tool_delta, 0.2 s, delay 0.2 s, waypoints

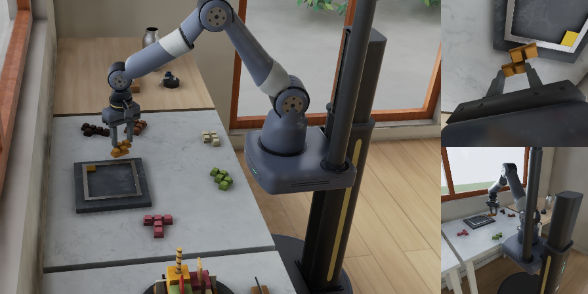R -252 946 1570, 0 100 1, -76 1 -65, 45. Base. Camera 1836, 3 52 86, 100 -6 0

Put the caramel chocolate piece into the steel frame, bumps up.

R527548499499500529496 B500500500
